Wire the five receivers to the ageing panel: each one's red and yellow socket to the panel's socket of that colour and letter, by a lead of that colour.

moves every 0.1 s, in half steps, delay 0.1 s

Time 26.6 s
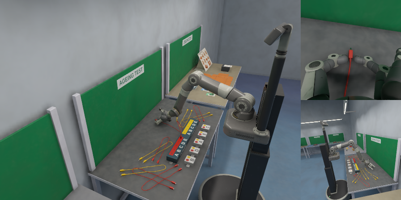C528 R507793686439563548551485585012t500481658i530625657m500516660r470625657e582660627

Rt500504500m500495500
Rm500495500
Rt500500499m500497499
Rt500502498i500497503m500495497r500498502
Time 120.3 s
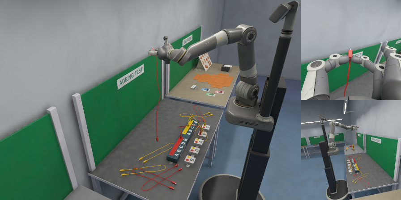C528 R503593589448509585585500552004t500483659i530594676m500511660r470605673e631567558

hold
hold
hold
R502500499
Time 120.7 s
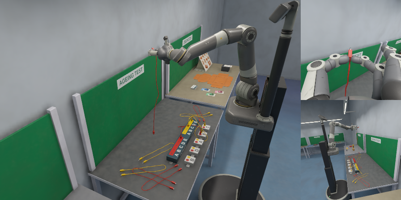C528 R503593589448509585585500552004t500483659i530594676m500511660r470605672e631567558

R501500502
R502500506
R503500516501498496500
R504498528502496491500
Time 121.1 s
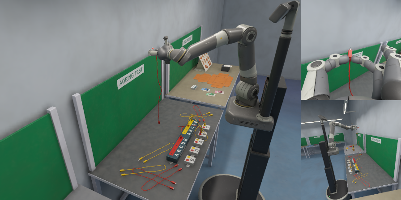C528 R503594590448509585585499553004t500483659i530594676m500511660r470605672e632566559

R506498542504492486500
R507498552507488481500m500487493
R508498564507486475500t500508495m500489494
R509498576508484471500t500509494m500488493
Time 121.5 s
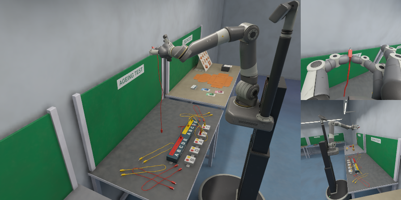C528 R504593601443513581579484559004t500483659i530594676m500511661r470605672e639564564

R511498588510482468500t500510494m500486492
R512498599510482468500
R513500609510482468500
R513504617511482468500
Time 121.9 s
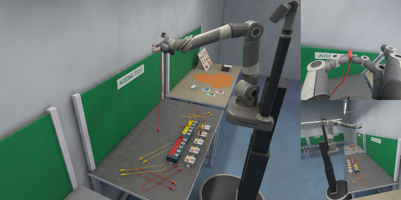C528 R506593622437521574565462566004t500483659i530594676m500511661r470605672e647563570

R512512621511482468500
R513528623510482468500
R512544621510482468500
R513560617510482470500
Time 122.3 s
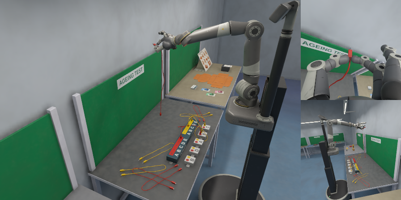C528 R508600649434531568544442569004t500483659i530594676m500511661r470605672e647563573

R512566607509484473500
R510564587508486477500
R507558569507490481500
R508556562505492482500
